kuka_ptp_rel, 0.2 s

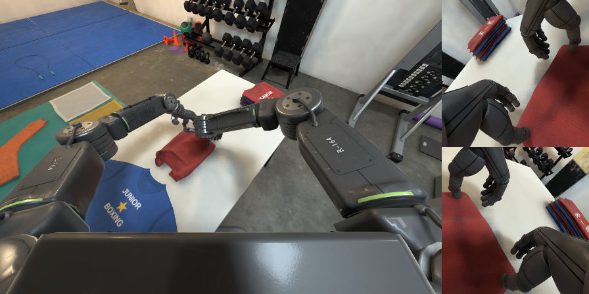R joints 83 0 -118 75 59 -68 110, 534 46 43, -13 4 -99, 93 -33 -14, 34, tips 13 16 104, 18 63 105, 3 63 105, -11 64 102, -23 66 92. L joints 67 28 -85 56 95 -50 -40, 621 152 43, -7 12 -99, -50 85 13, 35, tips 13 -15 104, 18 -63 105, 4 -63 105, -11 -64 102, -23 -66 92. Torso joints 765. Base. Head 0 57. Camera 125 1 622, 55 0 -84, 0 -100 0

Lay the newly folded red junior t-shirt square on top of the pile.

R: PTP_REL {A1 -1.03, A2 -0.22, A3 -0.27, A4 -1.00, A5 -0.69, A6 0.57, A7 -0.02}
L: PTP_REL {A1 -0.85, A2 -0.81, A3 0.37, A4 -1.74, A5 0.23, A6 0.40, A7 -1.37}
L: GRIP(35.3)
